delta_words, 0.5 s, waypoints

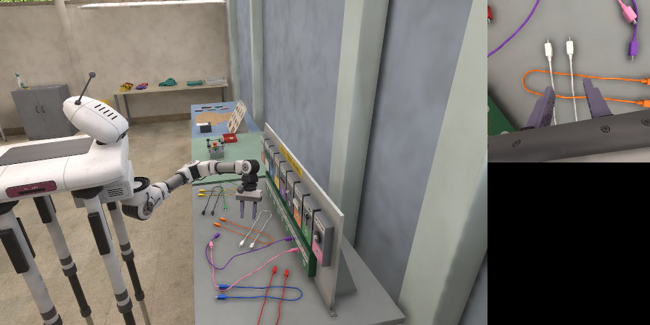R -14 776 1105, -9 94 -34, -97 0 26, 43. Base. Camera 879, -2 42 91, 100 4 0

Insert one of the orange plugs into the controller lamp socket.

R left 34 away 33 tipnear 1 cw 38 tipleft 1 B500500500
